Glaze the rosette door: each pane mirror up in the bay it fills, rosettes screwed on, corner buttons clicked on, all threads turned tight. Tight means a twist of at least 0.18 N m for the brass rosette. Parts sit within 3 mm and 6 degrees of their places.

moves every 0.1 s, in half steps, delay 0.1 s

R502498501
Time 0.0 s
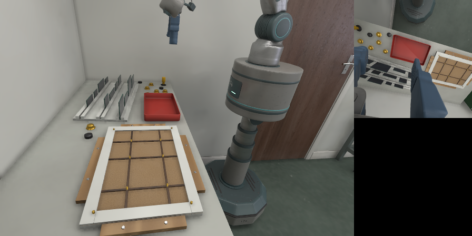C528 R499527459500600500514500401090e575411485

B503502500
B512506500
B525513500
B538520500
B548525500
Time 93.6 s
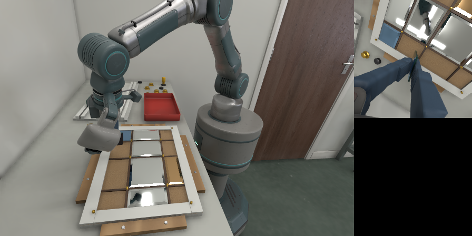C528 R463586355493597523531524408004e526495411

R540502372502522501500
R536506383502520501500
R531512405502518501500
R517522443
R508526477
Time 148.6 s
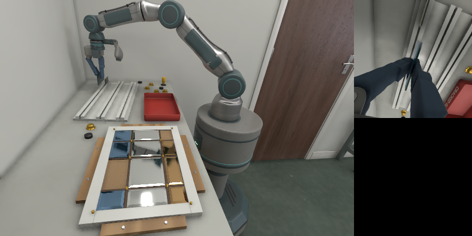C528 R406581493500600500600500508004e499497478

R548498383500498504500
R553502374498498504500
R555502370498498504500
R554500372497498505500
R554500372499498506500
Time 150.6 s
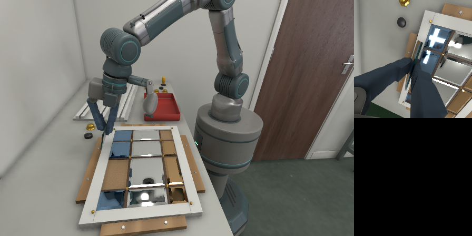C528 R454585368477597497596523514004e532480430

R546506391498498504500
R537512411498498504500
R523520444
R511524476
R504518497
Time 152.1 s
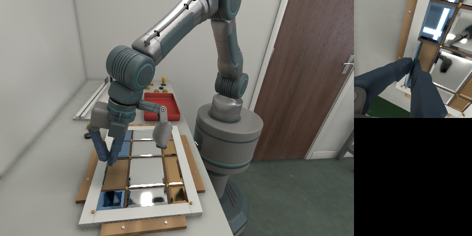C528 R463591345474597497595526515004e533487416

R500516500
R502512501
R503504499
R502498496
R503496495
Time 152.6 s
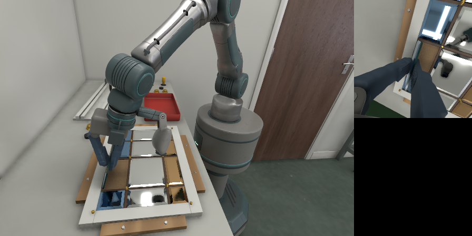C528 R463594345474597500595526516004e532489413

R502498496
R503500499496500500500
R502502501491500500500
hold
R501500503496500500516
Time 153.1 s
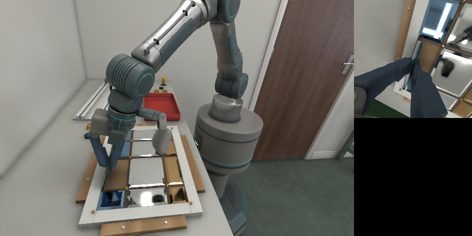C528 R463594345474596497595526515004e532489414

hold
hold
hold
hold
hold
R504496502500500500512
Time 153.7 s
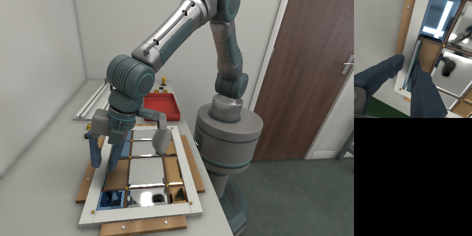C528 R463595345474596496595526515022e532489414

R511494504501500498500
R519494506500500496500
R526496507500500496500
R528498506500500496500
R528500506501500494500
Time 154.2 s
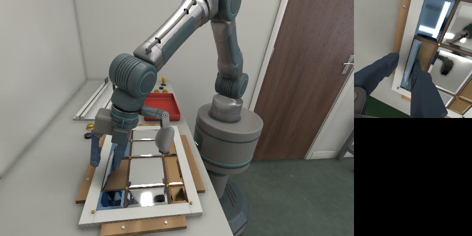C528 R466594345476597496596524515034e533487415

R527502505502500492500
R522508505502500492500
R520514504501500494500
R516518504499500493500
R513516505499500493500
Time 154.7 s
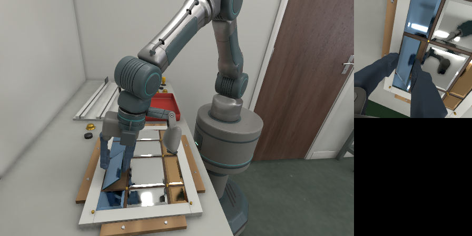C528 R472597346482598498597518515034e534487415

R511508504501500494500
R510502503
R510498503
R509496505
R509492505
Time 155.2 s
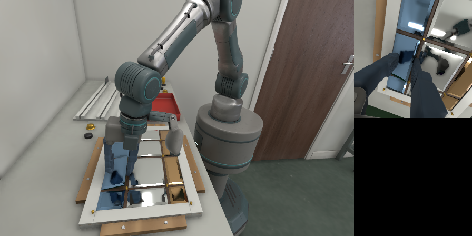C528 R474599346486599498598515515034e534488414

R508492502
R506494501
hold
hold
R500486509
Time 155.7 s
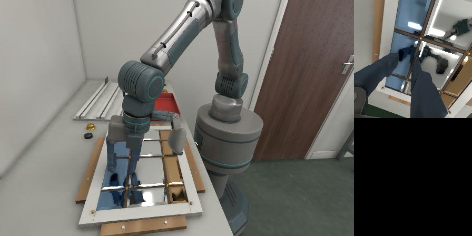C528 R475599347486599498598515515034e534487415

R494476519
R480470553499500497500
R467476587499500497497
R454476614501502498500
R450476625501502498495
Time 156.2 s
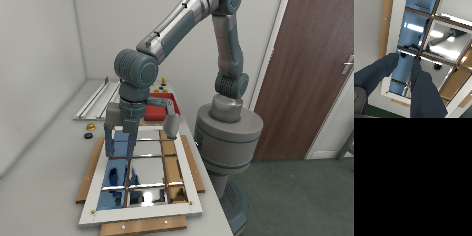C528 R469593362487599498598513515031e534482424

R448474629
R447476631503502499500
R447476631504502497500
R447478631
R446478632504502497500
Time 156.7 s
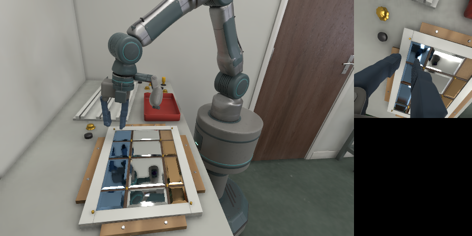C528 R456588394489599498598511514029e533476440

R449480632504502497497
R447484631504502497497
R446486632504502497500
R446488632504504497500
R446488632504504497500
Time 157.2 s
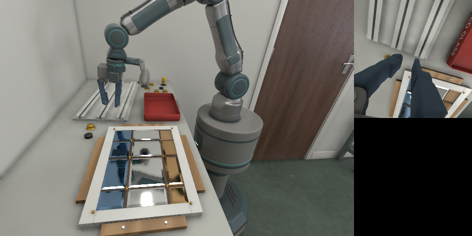C528 R444585423492600500599508513026e530475450

R447488631504502497500
R446488632504502497500
R444488631504502497500
R444490631504504497500
R445492630
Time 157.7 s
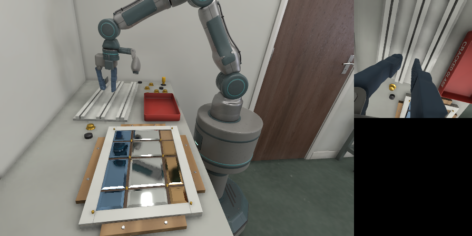C528 R430582459495600501599505510026e520479464

R447494631504502497500
R447494631504502497500
R445498630504502497500
R445500630
R445502630503502499500
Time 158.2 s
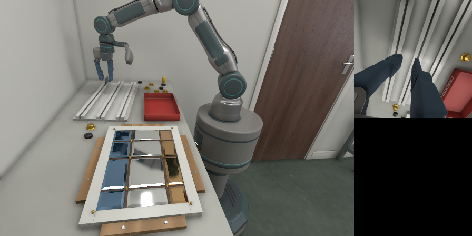C528 R416582492498600502600502509026e508488477

R447500631503502499500
R446502628503502499500
R451504619
R458506602503502499500
R474514565
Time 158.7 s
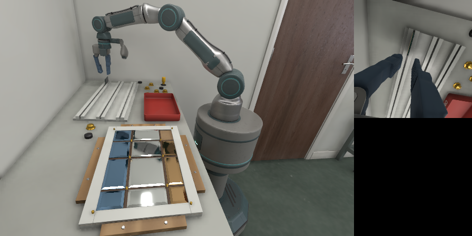C528 R404583523500600503600500508026e494506492

R486522529
R497516505
hold
hold
hold
hold
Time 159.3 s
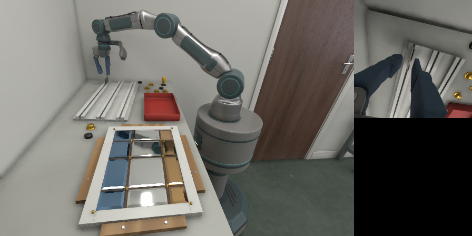C528 R402586527500600504600500507026e492510494

hold
R504498493
hold
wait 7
R504498497
R501508498
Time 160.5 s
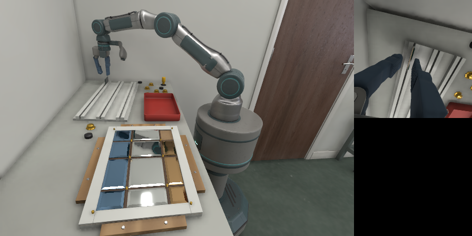C528 R402586526500600504600500507026e492510494

R501522498500500500495
R499538497
R499544497500500500494
R499540497
R500530500
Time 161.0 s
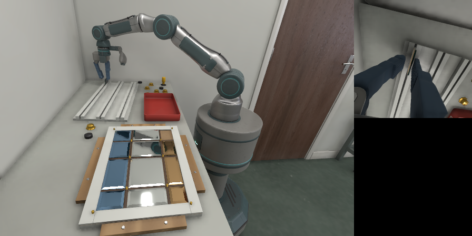C528 R401595526500600503600500507020e491513494

R501518498
R501508498500500500480
hold
hold
R503496499
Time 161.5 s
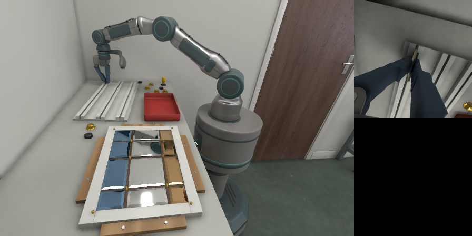C528 R401599526500600503600500507004e490514495

R503494499
R503484499
R503472499
R504460497
R504456497
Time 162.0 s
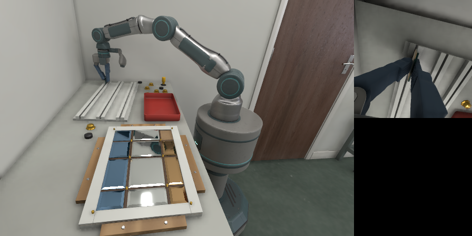C528 R401594526500600503600500507004e490513494

R504454497
R504456497
R511460488
R521464475501498503500
R540474447
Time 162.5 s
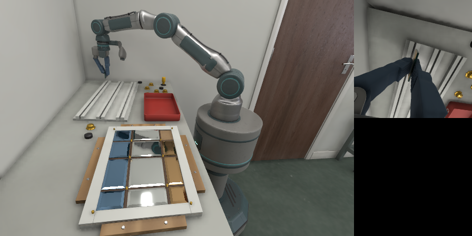C528 R403585524500600503600500508004e493508493

R560482423500498504500
R574486401
R583484393498500504500
R586486388498498504500
R586488388497498505500
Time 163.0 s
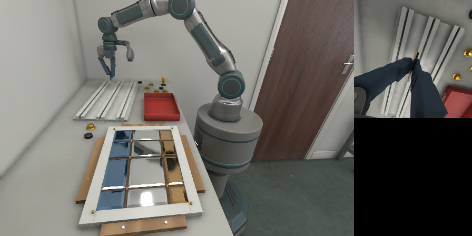C528 R420581501495600504600504509004e511486480

R583490388498498504500
R583492388497498505500
R583496388499498506500
R585498389499498506500
R583500388497498505500
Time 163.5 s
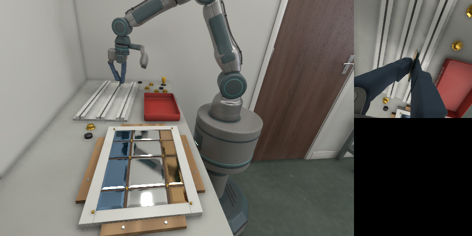C528 R440581473489599503599510510004e532472468

R583500388496496507500
R583500388498496508500
R583502388498496508500
R583504388496498507500
R583506390496498507500
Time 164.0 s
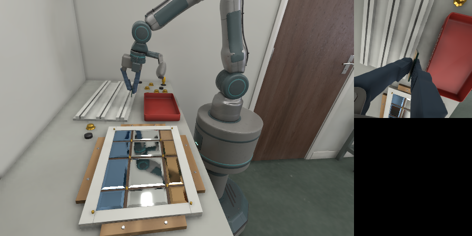C528 R461582445482598502598518513004e551467462

R583508390497498505500
R583510388497496505500
R583512388
R583514388496498503500
R583518390496498503500
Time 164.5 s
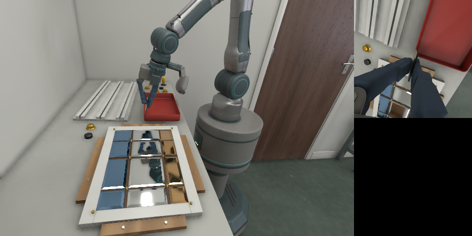C528 R481585417477597501596523514004e560465458

R580518391498498504500
R570522404498498504500
R556524421
R535530453
R517528477
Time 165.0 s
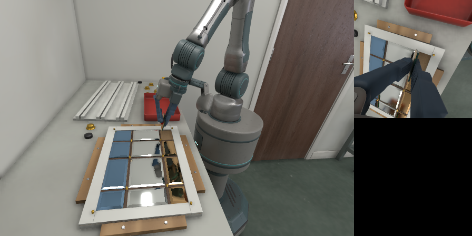C528 R497591396474596500595526515004e560466451

R503518495
R500506500
hold
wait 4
R500498504
R501498507
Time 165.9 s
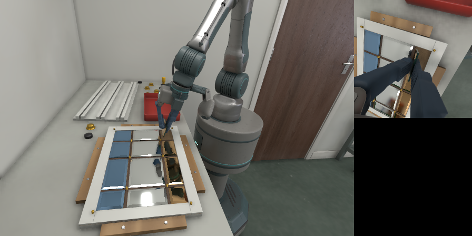C528 R497594395474597500596526515004e558467449

hold
R501496503499500502500
hold
hold
hold
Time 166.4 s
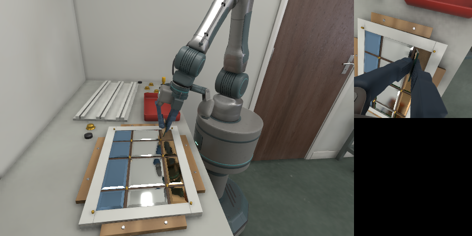C528 R497594396474596500595526515004e558466449

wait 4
R501506503492498498500
R499514502486498497500
R500516504
R501510503
R503506504
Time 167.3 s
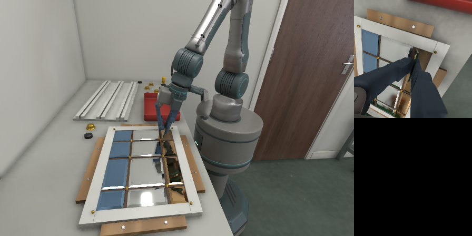C528 R496597396475597493596526514004e558467450

R501500507
R500498509
R501498507
R502500505506500501500
R500502504512500502500
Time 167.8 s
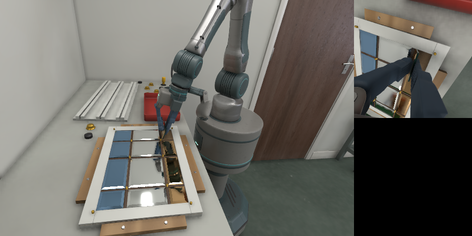C528 R496597396475597493596526514004e557467450

R501502503512500502500
R502502501506500501516
hold
hold
hold
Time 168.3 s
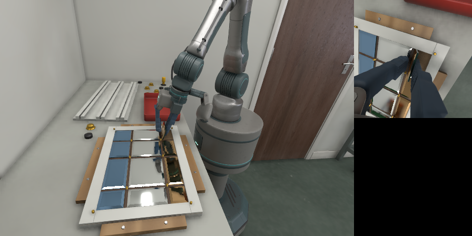C528 R496598397474597499595526516022e556467447

R502496501500500500512
R508494502
R517494502499500497500
R525494504498500495500
R526496507498500492500
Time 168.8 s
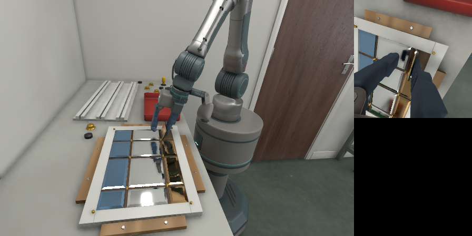C528 R498598397475597499596525516034e558467448

R524498506499500490500
R519500506499500490500
R516504504499500490500
R513508505499500493500
R511506504499500493500
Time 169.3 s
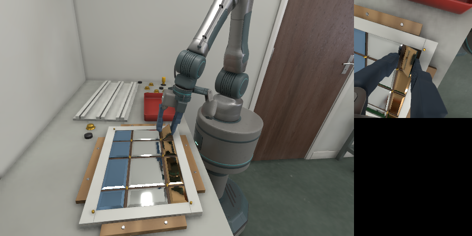C528 R503598397483599498597517515034e558467449

R510500503499500493500
R508496502
R508498502
R510496503
R510494503
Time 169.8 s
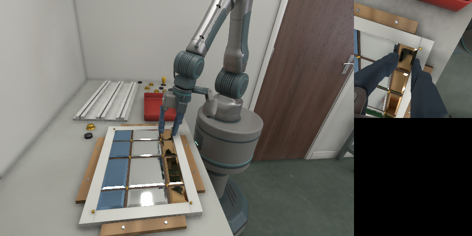C528 R505599398487599498598514515034e558467449

hold
R504496502
hold
hold
R502484505
R500470513500504500503
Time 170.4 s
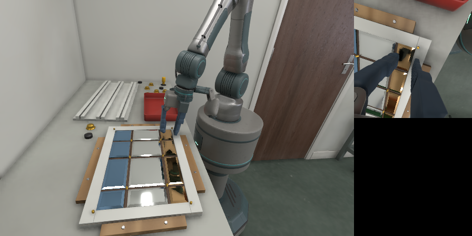C528 R506598398487599498598514515034e558466450

R494466545499516497500
R490472581500530496505
R486476613499542493500
R484478630499548493500
R482480638499558490500
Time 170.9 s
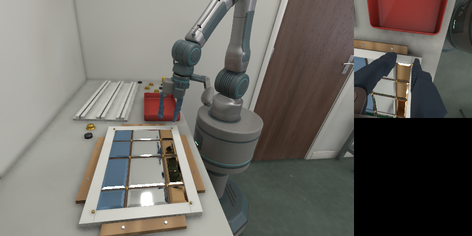C528 R504591415490599499599510493039e564465459

R481484640497566489500
R482486638494574490500
R482492638492582489503
R482494638492590489500
R479498639491594488500
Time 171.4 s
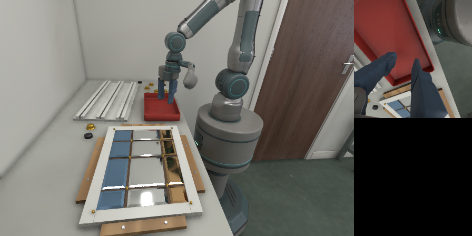C528 R499588452500600495572496431042e572464466

R479498639490594490500
R479502639490590490500
R480504637490582493500
R480510637492574493500
R478514636493566496500
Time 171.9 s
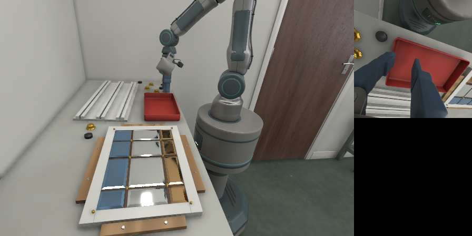C528 R493589486500598483506483402042e562465471

R478516636494558499500
R479518627496550500500
R483518611497542501500
R488522573499528502500
R496524537502514501500
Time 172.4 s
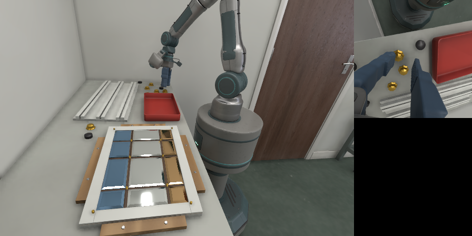C528 R489594514492597478467477409042e550468484

R501518510
hold
hold
R501498498500500500500
hold
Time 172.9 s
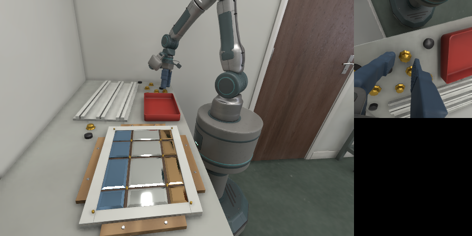C528 R489596516492597479465478409042e549469486

hold
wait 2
R502498496
hold
hold
R504496497
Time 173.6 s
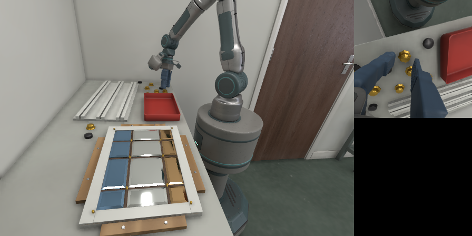C528 R488597515492597479465477409042e549469486

hold
hold
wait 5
R504508502500508500489
R507520504500514500500
R507528504500512500500
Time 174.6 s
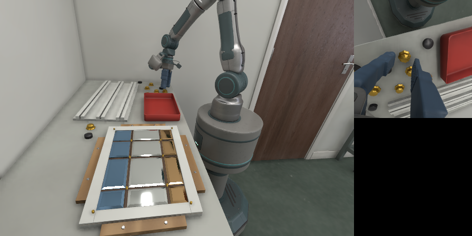C528 R489598516492597479463477410034e548469487

R504526502502506501500
R502518501
R503510499500502500491
hold
R503498499500500500495
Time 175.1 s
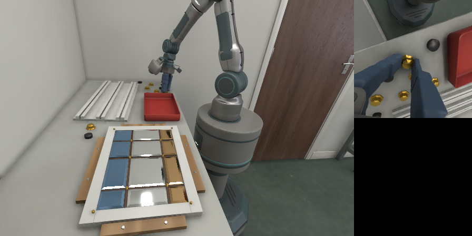C528 R489603516491597479458477412025e546470489

R504486497
R503470495500496500500
R503448477502486501500
R507432454500472500500
R510420423500454500500
